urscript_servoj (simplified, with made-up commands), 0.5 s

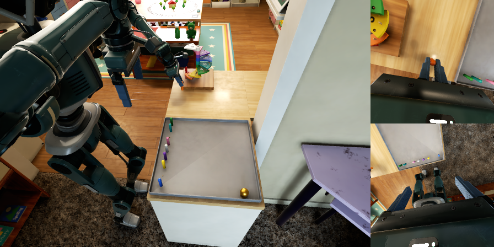R joints 129 38 -93 114 -53 97 -103, 332 -120 469, 0 0 -100, 0 -100 0, 110. L joints 78 82 -105 125 -127 56 58, 392 351 145, 37 1 -93, 5 -100 0, 12. Torso joints 455. Base. Camera 531 -546 801, -10 67 -74, 99 10 -4
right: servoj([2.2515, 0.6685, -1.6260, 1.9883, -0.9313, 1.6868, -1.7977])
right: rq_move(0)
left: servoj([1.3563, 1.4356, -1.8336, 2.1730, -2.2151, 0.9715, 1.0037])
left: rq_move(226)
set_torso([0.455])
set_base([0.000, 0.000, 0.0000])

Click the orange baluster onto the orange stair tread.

left: servoj([1.3265, 1.5598, -1.7697, 1.9363, -2.0775, 0.9253, 0.9716])
left: rq_move(255)
